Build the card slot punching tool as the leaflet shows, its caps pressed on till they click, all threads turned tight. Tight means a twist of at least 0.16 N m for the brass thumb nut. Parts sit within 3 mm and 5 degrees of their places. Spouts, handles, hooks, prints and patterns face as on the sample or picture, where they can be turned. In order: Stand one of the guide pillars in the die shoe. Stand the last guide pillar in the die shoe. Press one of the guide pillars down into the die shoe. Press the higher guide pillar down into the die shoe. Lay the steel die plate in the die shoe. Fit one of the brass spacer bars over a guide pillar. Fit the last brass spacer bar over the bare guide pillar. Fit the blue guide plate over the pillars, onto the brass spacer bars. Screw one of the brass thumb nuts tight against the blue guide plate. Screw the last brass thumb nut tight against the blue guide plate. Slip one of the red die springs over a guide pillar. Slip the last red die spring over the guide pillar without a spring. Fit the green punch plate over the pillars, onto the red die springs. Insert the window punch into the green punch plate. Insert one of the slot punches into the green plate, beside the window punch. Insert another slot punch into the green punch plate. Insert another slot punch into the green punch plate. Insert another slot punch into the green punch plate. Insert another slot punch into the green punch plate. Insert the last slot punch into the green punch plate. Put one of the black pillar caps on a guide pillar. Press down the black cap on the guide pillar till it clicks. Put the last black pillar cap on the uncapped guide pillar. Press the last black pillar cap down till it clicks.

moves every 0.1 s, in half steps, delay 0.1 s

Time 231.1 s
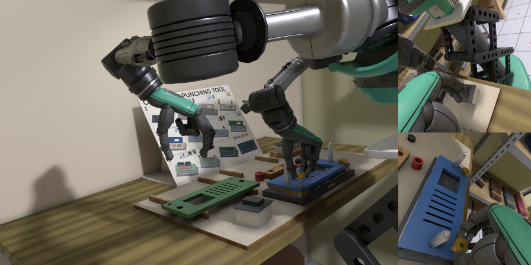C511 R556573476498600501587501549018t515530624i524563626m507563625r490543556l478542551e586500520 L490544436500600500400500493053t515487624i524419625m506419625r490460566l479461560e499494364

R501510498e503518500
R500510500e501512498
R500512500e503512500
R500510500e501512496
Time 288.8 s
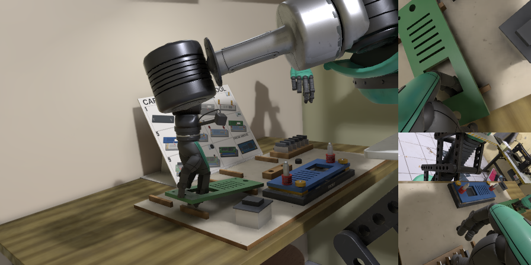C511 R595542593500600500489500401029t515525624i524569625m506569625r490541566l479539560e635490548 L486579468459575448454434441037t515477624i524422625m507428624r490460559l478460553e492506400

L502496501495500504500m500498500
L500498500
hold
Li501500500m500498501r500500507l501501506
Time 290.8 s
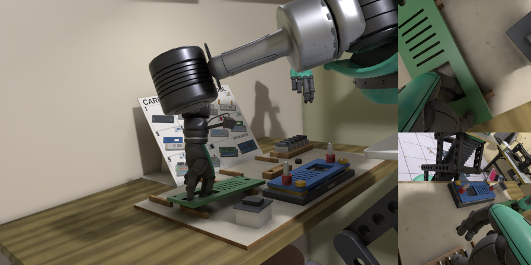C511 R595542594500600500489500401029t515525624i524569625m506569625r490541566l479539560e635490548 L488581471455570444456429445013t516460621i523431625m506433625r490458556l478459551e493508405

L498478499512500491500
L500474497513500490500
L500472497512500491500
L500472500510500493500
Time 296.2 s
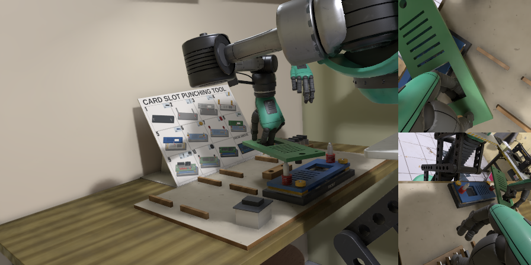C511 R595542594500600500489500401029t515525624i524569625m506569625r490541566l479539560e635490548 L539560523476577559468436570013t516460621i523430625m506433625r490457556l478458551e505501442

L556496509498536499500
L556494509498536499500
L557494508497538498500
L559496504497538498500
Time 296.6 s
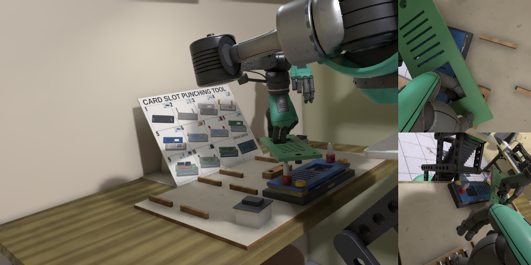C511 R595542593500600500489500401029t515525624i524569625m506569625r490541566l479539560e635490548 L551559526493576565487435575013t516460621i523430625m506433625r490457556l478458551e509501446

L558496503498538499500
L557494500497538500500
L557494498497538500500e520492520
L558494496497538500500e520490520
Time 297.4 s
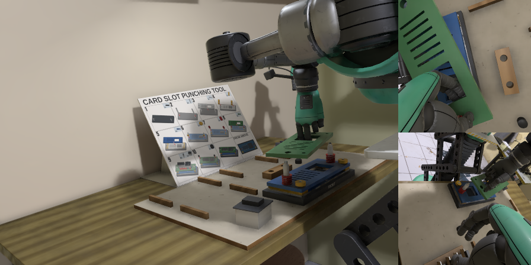C511 R595542593500600500489500401029t515525624i524569625m506569625r490541566l479539560e635490548 L577559526529576559529435570013t516460621i523430625m506433625r490457556l478458551e517500454

L539500494497526500500
L525508496497516500500
L514514498497508500500
L504512498
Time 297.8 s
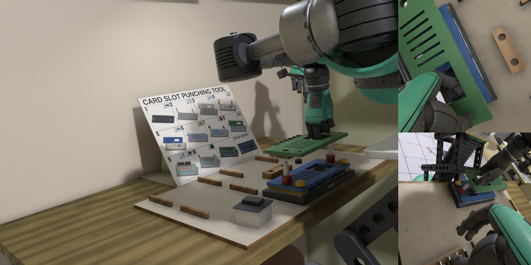C511 R595542594500600500489500401029t515525624i524569625m506569625r490541566l479539560e635490548 L586559525540575552542434563013t516460621i523430625m506433625r490457556l478458551e521501457

L500504497498502503500
L500498497
hold
hold
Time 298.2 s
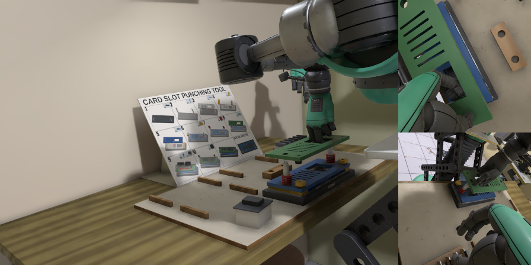C511 R595542594500600500489500401029t515525624i524569625m506569625r490541566l479539560e635490548 L587561525541575551543435562013t516460621i523430625m506433625r490457556l478458551e521502457

hold
L500500497498500503500
L500504497496502505500e506512499
L500506497495502506500e508520499
L501506498e509516502
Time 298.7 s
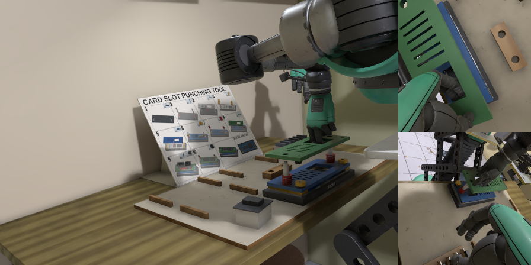C511 R595542594500600500489500401029t515525624i524569625m506569625r490541566l479539560e635490548 L587562525541576551544435562013t516460621i523430625m506433625r490457556l478458551e522503457

L501510498496500505500t503488495i499509499m499513494
L501514498
L501516498
L500516497
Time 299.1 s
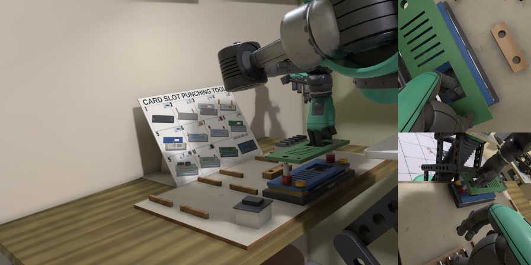C511 R595542594500600500489500401029t515525624i524569625m506569625r490541566l479539560e635490548 L587565525539577550545436562014t516460621i523429626m506433625r490457556l478458551e523506457

L501510498
L503506500
L505502504499500502500
L502500501500500500500
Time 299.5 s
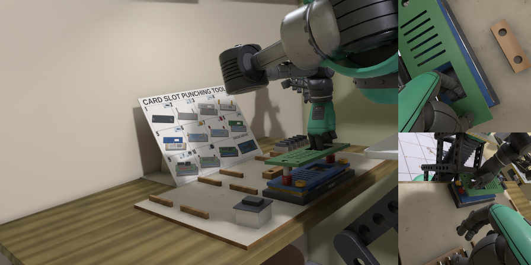C511 R595542593500600500489500401029t515525624i524569625m506569625r490541566l479539560e635490548 L587568525539577550545436562014t516460621i523430626m505434625r490457556l478458551e524507457

L500500500500500500500
L500500500501500498500
hold
hold
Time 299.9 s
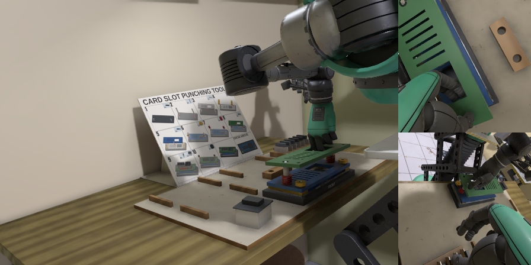C511 R595542593500600500489500401029t515525624i524569625m506569625r490541566l479539560e635490548 L587568525541576551544435561013t517460621i523430626m505434625r490457556l478458551e523508457

L501500498500500503500
L500502497503498502500
L500502497503498502500
L498502499503498502500
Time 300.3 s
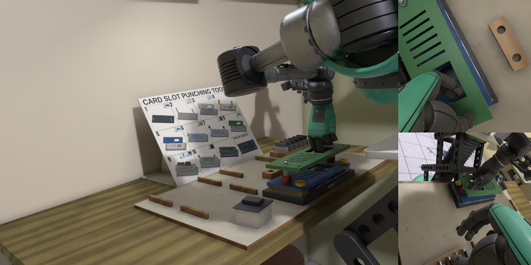C511 R595542593500600500489500401029t515525624i524569625m506569625r490541566l479539560e635490548 L587569525541574553544433560014t516460621i523430626m505434625r490457556l478458551e522508456

L500502497505498504500
L500502497505498504500
L498502496503498502500
L500502497502500501500
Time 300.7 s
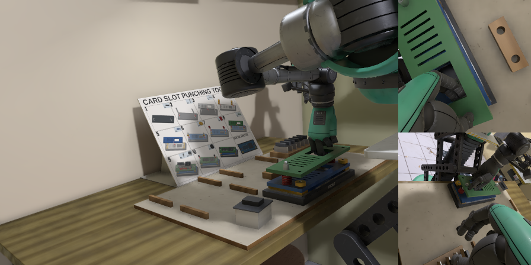C511 R595542593500600500489500401029t515525624i524569625m506569625r490541566l479539560e635490548 L587569525539572557544431557014t516460621i523430626m505434625r490457556l478458551e521509455

L498500499500500503500
L498498499
hold
hold
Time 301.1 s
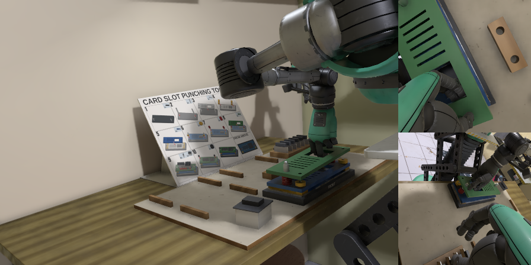C511 R595542594500600500489500401029t515525624i524569625m506569625r490541566l479539560e635490548 L587570525539571559544430556013t516460621i523430626m505434625r490457556l478458551e521509454

hold
L498502499t501494498i499505499m500506497
L497504498494500505500t501500500i500501500m500501500e510510503
L497508498490500507500t500501500i500499500m500499500e518516506
L497512498488498509500e520516507
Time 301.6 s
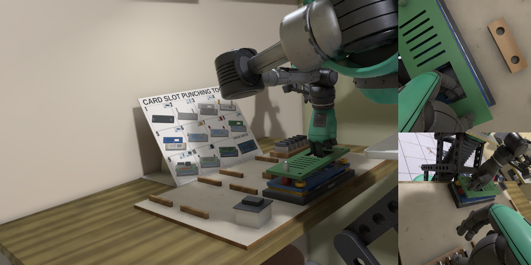C511 R595542593500600500489500401029t515525624i524569625m506569625r490541566l479539560e634490548 L586570525538573557545432557015t516461622i523429626m505434625r490457556l478458551e522511455

L495512496488498509500i500499500m500498500
L495506496490500507500
L497496500490500507500t500507501i500495500m500495500r500501501l500500501
L497494498490500507500t500508501i500498499m500497499r500502502l500502502
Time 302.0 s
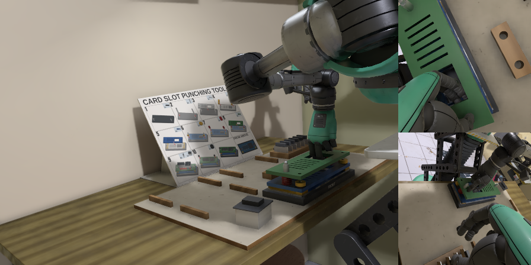C511 R595542594500600500489500401029t515525624i524569625m506569625r490541566l479539560e635490548 L585573524534578552547438562018t516462622i523428626m505431626r490457556l478458551e525512456

L499494494491500506500t499515502i500494499m501492499r500502503l501503503
L503494492492500507500t499509502i501498499m501497499r500503504l501501505
L503496492491500508500t499512501i500494500m501493499r500501506l501500504
L504498491491500506500t500512501i500495500m500493500l500500502
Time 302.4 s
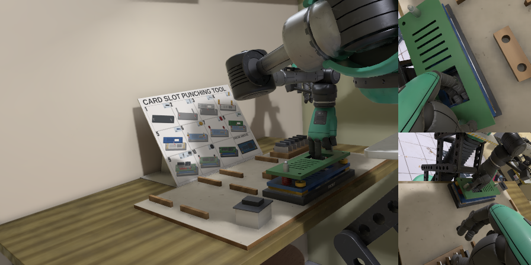C511 R595542593500600500489500401029t515525624i524569625m506569625r490541566l479539560e635490548 L585572523529583547551445566038t515476624i524422625m506423625r490460560l479461555e528510459

L504498495495500504500i500497500m500496500r500499503l500500502
L501500498m500500501r500500502
Li500501500r500500502l500500502
Lr500500502l500500502
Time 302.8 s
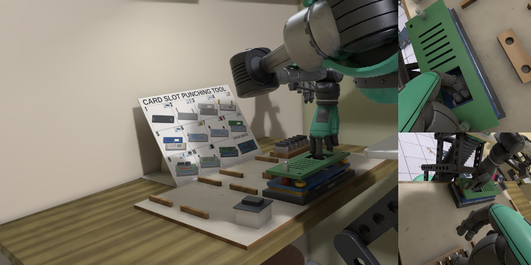C511 R595542593500600500489500401029t515525624i524569625m506569625r490541566l479539560e635490548 L586572522527586544552449568053t515486625i524419625m506418625r490460564l478461557e529510460

L500496500m500501500
L500480500
L498460499500498500500t500498500i500502500m500502500
L488444486496490502500t500495499m500503499l501500500
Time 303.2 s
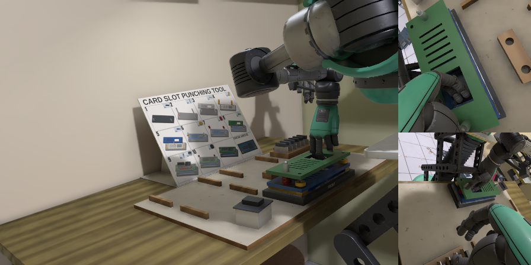C511 R595542593500600500489500401029t515525624i524569625m506569625r490541566l479539560e635490548 L586570522527586544552449568053t515487625i524419625m506419626r490459566l478461559e529509460

L477440470493482502500t500499500m500502500
L466460459492474504500
L457488450489468504500
L454506445488464503500e461488476
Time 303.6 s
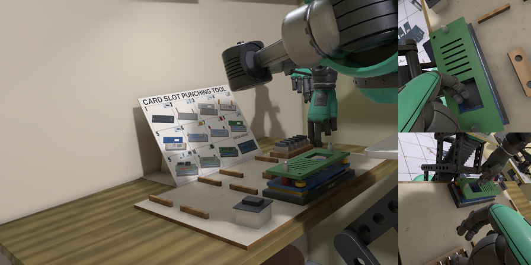C511 R595542593500600500489500401029t515525624i524569625m506569625r490541566l479539560e635490548 L581560517521588544544452576049t515485624i524421625m506421625r490459566l479461559e525506458

L454508445488464503500e459482474
L454506445488464503500e460492470
L453508442486464502500e462502467
L452508444486464502500e459490464
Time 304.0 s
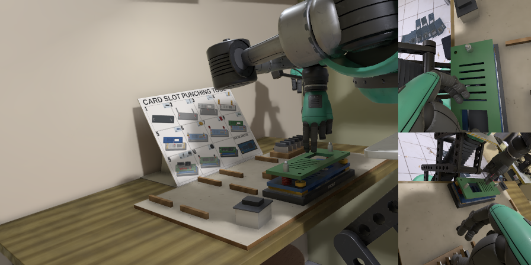C511 R595542593500600500489500401029t515525624i524569625m506569625r490541566l479539560e634490548 L571561505507591540523460588049t515486625i524421625m506421626r490459566l479461559e516504452

L452506447487464500500e460486463
L452506447487464500500e461494456
L454508445486464499500e461506448
L452508444487464498500e464508445
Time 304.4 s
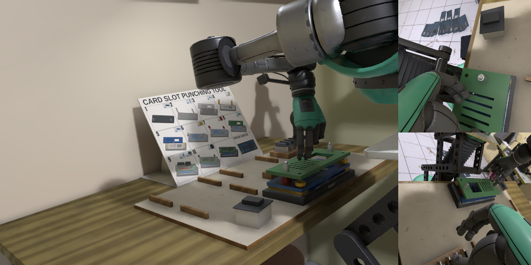C511 R595542594500600500489500401029t515525624i524569625m506569625r490541566l479539560e634490548 L559563492496595530496469595049t515486625i524421625m506421626r490459566l479461559e505503441

L451506446487464498500e463506442
L452506447488464496500
L452508447488464496500
L450506447489464494500
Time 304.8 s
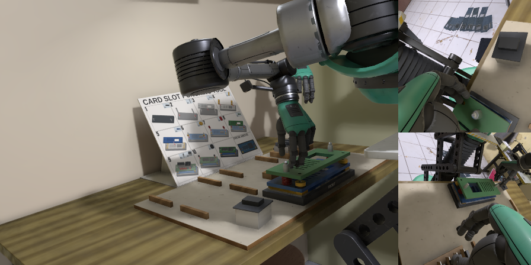C511 R595542593500600500489500401029t515525624i524569625m506569625r490541566l479539560e635490548 L550564481492597522473477593049t515486625i524421625m506421626r490459566l479461559e499504431

L451506446488464493500
L451508446488464493500
L451508446489466494500
L450508447490466493500e484492421
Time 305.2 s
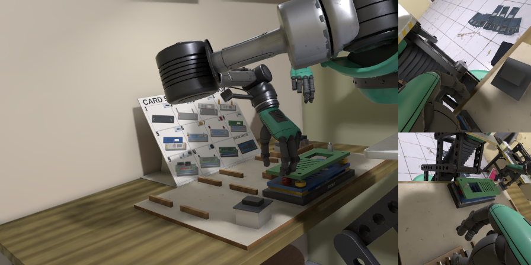C511 R595542593500600500489500401029t515525624i524569625m506569625r490541566l479539560e635490548 L539566469492599511448487584049t515486625i524421625m506421626r490459566l479461559e494505415

L451508446492464491500e490490420
L452506447492466491500e495492424
L454506451493468492500e499492432
L466512465495476494500
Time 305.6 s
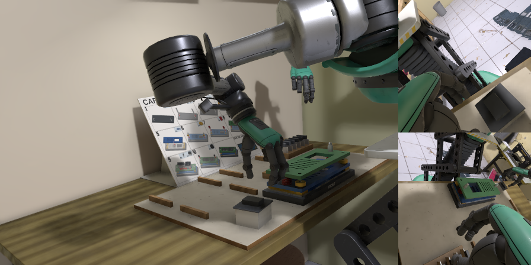C511 R595542593500600500489500401029t515525624i524569625m506569625r490541566l479539560e634490548 L529568458497600504428495569049t515486625i524421625m506421626r490459566l479461559e492504398

L481514478496486495500
L492510491498494499500
hold
L500500500
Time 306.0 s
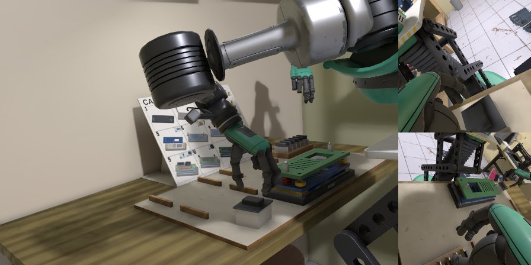C511 R595542593500600500489500401029t515525624i524569625m506569625r490541566l479539560e635490548 L524570452500600501419500559049t515486625i524421625m506421626r490459566l479461559e492503391

hold
L500502500
L498514499
L497526500500502500500
L500530500
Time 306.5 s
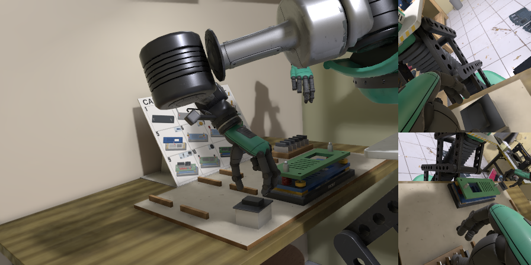C511 R595542593500600500489500401029t515525624i524569625m506569625r490541566l479539560e635490548 L523571452500600501419499559049t515486625i524421625m506421626r490459566l479461559e492504391

L501528498
L500516500
hold
L500500500
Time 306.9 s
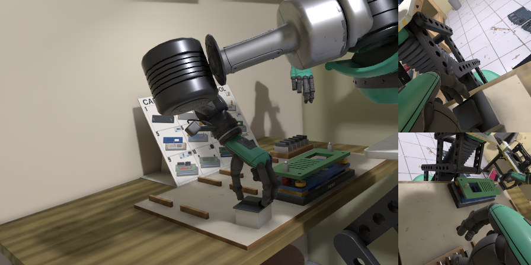C511 R595542593500600500489500401029t515525624i524569625m506569625r490541566l479539560e635490548 L523577452500600501420499560049t515486625i524421625m506421626r490459566l479461559e492506392

Lt500497500i500503500m500503500
Lt500496499i500502500m500503499
Lt501484497i500508499m500508498r500500498l500500499
Lt500499500i500501500m500501500r500501500l500500501
Lt500490498i500505499m500505499r500500499l500500499
